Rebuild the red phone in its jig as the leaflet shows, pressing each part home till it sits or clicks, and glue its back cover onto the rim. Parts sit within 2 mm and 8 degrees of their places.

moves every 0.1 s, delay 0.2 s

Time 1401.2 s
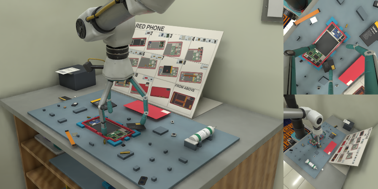C520 R486595446497599512553491584123t500432699i559534700m441534700e514488357

hold
hold
hold
hold
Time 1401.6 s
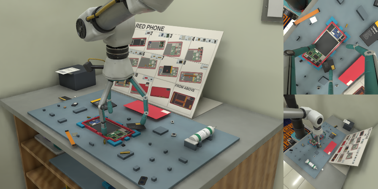C520 R486595446498599511553492584123t500432699i559534700m441534700e514487358

hold
hold
R499502498
R499498498501500500500
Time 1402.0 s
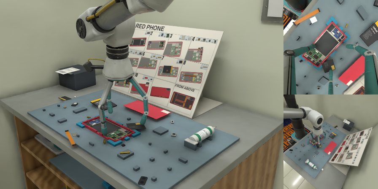C520 R486595446498599511553492584123t500432699i559534700m441534700e514487358

R499497499
R499497499
R499500499t500499501
R498505499t500499500
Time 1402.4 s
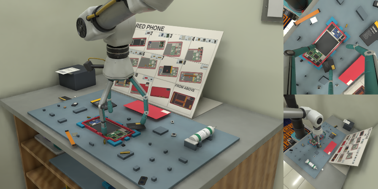C520 R486595446497599512554492584123t500432699i559534700m441534700e514487357

R498507499501500499500t500501500
hold
hold
Rt500499500
